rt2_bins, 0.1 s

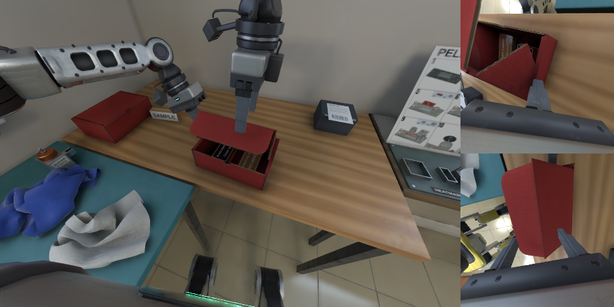R 397 22 204, -7 4 -100, 98 -17 -7, 80. L 482 156 90, -12 -46 -88, 22 85 -47, 0. Base. Head 9 48. Camera 118 12 391, 66 10 -74, 16 -99 0

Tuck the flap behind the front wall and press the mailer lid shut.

0 129 134 119 128 129 126 69 128 127 126 128 128 128 255 128 128 128 128 128
